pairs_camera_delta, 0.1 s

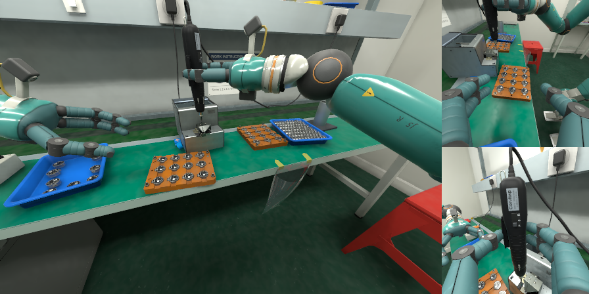R -52 -160 319, -90 -21 38, 43 -46 78, 33, tips 0 -27 145, 12 23 147, -12 24 146. L -201 -19 276, 88 23 43, 27 49 -83, 84, tips 0 51 145, 12 -49 146, -12 -50 146. Base. Head -18 31. Camera 240, 0 -85 -52

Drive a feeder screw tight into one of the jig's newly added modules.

R: position x=+0 y=+0 z=-1 grip=-15 thumb thumb_x=+0 thumb_y=+11 thumb_z=-3 index index_x=+0 index_y=-9 index_z=-2 middle middle_x=+0 middle_y=-10 middle_z=-3 | L: position x=+0 y=+0 z=+0 grip=-1 thumb thumb_x=+0 thumb_y=+0 thumb_z=-1 index index_x=+0 index_y=+0 index_z=+0 middle middle_x=+0 middle_y=+0 middle_z=+0 | head pan=+0.2 tilt=+0.0
